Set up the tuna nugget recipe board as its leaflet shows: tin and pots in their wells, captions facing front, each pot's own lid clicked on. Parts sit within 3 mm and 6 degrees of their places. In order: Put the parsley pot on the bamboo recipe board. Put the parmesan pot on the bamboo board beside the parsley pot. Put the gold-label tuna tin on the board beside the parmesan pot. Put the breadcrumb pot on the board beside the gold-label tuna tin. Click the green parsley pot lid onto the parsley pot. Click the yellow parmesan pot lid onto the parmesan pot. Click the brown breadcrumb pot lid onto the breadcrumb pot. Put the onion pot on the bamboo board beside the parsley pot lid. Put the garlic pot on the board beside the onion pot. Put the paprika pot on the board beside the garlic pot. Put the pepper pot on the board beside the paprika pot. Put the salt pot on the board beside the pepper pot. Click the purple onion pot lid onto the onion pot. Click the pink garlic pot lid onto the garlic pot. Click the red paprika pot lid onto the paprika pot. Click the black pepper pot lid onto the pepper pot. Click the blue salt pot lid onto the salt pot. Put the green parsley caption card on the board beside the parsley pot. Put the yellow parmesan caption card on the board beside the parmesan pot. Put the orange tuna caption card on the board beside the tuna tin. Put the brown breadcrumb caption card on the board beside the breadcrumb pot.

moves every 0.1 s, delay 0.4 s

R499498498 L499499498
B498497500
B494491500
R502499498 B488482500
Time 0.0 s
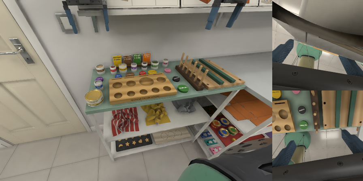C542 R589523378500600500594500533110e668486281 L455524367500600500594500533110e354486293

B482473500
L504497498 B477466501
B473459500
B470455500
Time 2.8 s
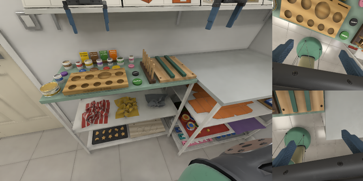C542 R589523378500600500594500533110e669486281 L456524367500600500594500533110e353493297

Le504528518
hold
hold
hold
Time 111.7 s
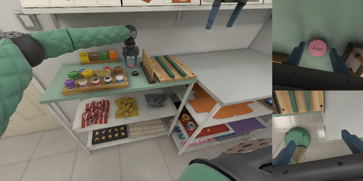C542 R588523377500600500594500533110e668486280 L490595427500600500598500520060e400532338

L499498499500500500476
hold
hold
hold
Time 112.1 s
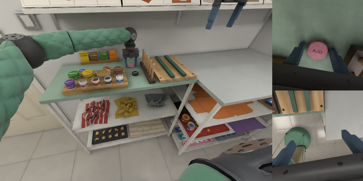C542 R588523377500600500594500533110e668486280 L490597427500600500598500520060e400533338

hold
hold
hold
hold
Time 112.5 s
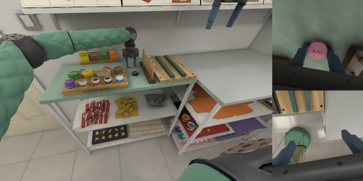C542 R588523377500600500594500533110e668486280 L490597427500600500598500520045e400533338

L500493497
L501486493
L502478483e499489498
L502474472e492486495
L497472463e484486492
L490473459e478487489
L481476459e472489486
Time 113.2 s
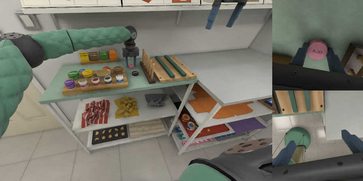C542 R588523377500600500594500533110e668486280 L491593425500600500598500520045e398529337

L474479461e468490483
L468484464e467494482
L463486465e464496479
L461490468e464499478
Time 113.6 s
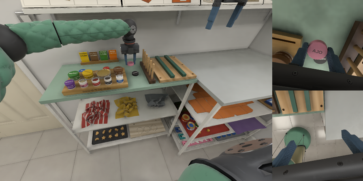C542 R588523377500600500594500533110e668486281 L489583412500600501598500520045e389523333

L458492468e463500476
L457495470e464503475
L457497471e466503474
L457500471
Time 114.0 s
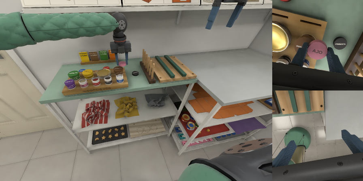C542 R589523378500600500594500533110e668486281 L474575395500600501598500520045e368518320

L456501471
L458504471
L458505471e469507468
L461506473e473505469
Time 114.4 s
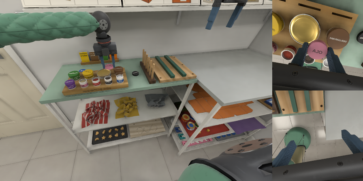C542 R589523378500600500594500533110e669486281 L456574382500600501598500520045e350518306

L466505475
L476505481
L486504488
L493502494
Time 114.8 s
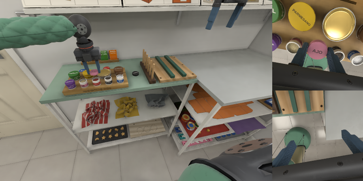C542 R589523378500600500594500533110e669486281 L437577370500600501598500520045e336521291

hold
hold
hold
L498501499
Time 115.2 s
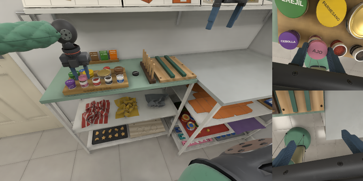C542 R589523378500600500594500533110e669486282 L428579363500600500598500520045e330523284

L498504500
L499507500
L499509499
L499510499
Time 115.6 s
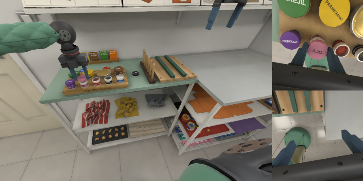C542 R589523378500600500594500533110e669486281 L428579363500600500598500520045e330523284

L500510499
L500509498
L500512498
L500512499
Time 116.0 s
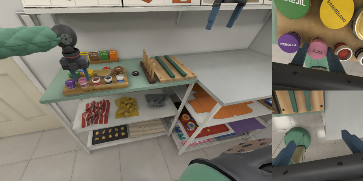C542 R589523378500600500594500533110e669486281 L428584364500600500598500520045e329525284

hold
hold
hold
L499502499
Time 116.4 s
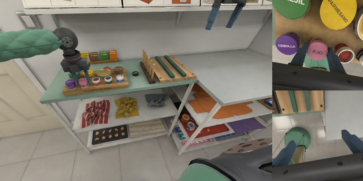C542 R589523378500600500594500533110e669486282 L428585364500600500598500520046e329527285

L499498499500500500510
L500498499500500500509
hold
hold
hold
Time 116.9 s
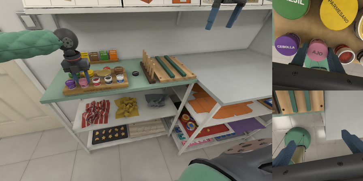C542 R589523378500600500594500533110e669486282 L428585364500600500598500520045e329527285

hold
L499498499
hold
hold
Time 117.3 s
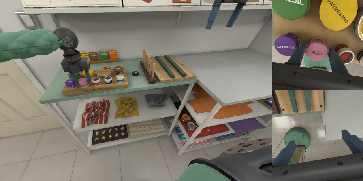C542 R589523378500600500594500533110e669486281 L428585363500600500598500520054e329527285

L500491499e503496503
L500483499e503492502
L502477502e506490505
L505477507e510489510
L510480520
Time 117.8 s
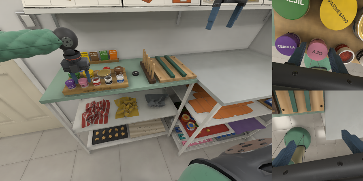C542 R589523378500600500594500533110e669486281 L428584364500600500598500520054e330525284

L516488533
L520498542
L520505546500500500506
L518511546e532506537
